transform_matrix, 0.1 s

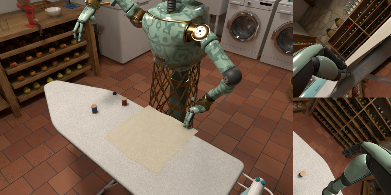R 431 -145 1256, 0 0 -100, 100 0 0, 81, tips 13 -10 103, 18 89 104, 3 90 105. L 280 275 896, 69 0 -72, -72 0 -69, 0, tips 12 -32 105, 16 -43 106, 4 -42 105. Camera 958 620 1618, -60 -52 -61, -65 76 0
right matrix: 0.001 1.000 -0.003 0.431 1.000 -0.001 -0.001 -0.145 -0.001 -0.003 -1.000 1.256; gripper: 0.081; thumb: 0.013 -0.010 0.103; index: 0.018 0.089 0.104; middle: 0.003 0.090 0.105
left matrix: -0.001 -0.719 0.695 0.280 -1.000 -0.002 -0.004 0.275 0.005 -0.695 -0.719 0.896; gripper: 0.000; thumb: 0.012 -0.032 0.105; index: 0.016 -0.043 0.106; middle: 0.004 -0.042 0.105

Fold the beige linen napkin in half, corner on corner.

right matrix: 0.000 1.000 -0.002 0.431 1.000 0.000 0.000 -0.145 -0.001 -0.002 -1.000 1.256
left matrix: -0.001 -0.720 0.694 0.280 -1.000 -0.001 -0.003 0.275 0.003 -0.694 -0.720 0.896; thumb: 0.014 -0.050 0.099; index: 0.017 -0.033 0.102; middle: 0.004 -0.037 0.103
